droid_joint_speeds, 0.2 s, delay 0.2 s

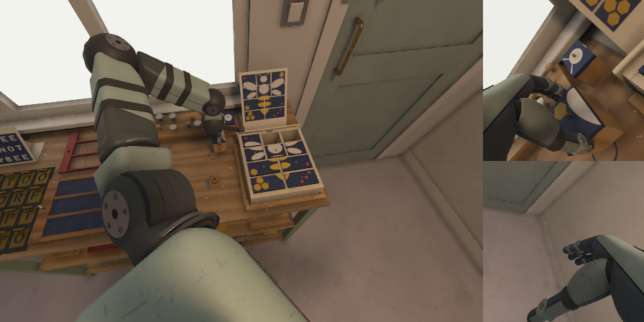R joints 153 -12 -60 123 -57 -9 -17, 430 -356 359, 0 0 -100, 100 0 0, 81, tips 13 -10 103, 18 89 104, 3 90 105, -11 90 102. L joints 132 69 13 117 57 40 8, 377 479 94, -1 1 -100, -52 -85 0, 64, tips 13 -2 105, 20 -79 106, 6 -79 105, -8 -34 52. Torso joints 796. Base. Head 47 58. Camera 102 52 715, 36 38 -85, 73 -69 0

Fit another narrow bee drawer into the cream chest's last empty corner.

[-0.01, 0.00, 0.01, -0.02, 0.00, 0.00, 0.02, 0.00, 0.000, 0.000, 0.000, 0.000, 0.000, 0.000, 0.000, 0.000, 0.000, 0.000, 0.000, 0.000, 0.40, -0.09, 0.10, 0.12, -0.01, -0.23, -0.60, 0.39, 0.000, 0.000, 0.000, 0.000, 0.000, 0.000, 0.000, 0.000, 0.000, 0.000, 0.000, -0.010, 0.000, 0.000, 0.000, 0.00, 0.00, 0.00]
